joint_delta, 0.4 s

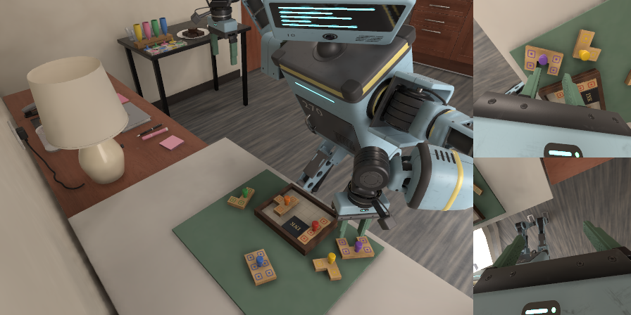R joints 31 131 36 122 142 -92 46, 325 -285 337, 0 0 -100, 0 -100 0, 110. L joints 141 82 -108 134 -87 89 -68, 362 353 85, 1 0 -100, 87 -50 1, 40. Torso joints 349. Base. Camera 833 611 714, -40 -67 -63, -84 54 -5

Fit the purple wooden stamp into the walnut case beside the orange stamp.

R500500500500500500500500 L489549500504481509410500 B500500500
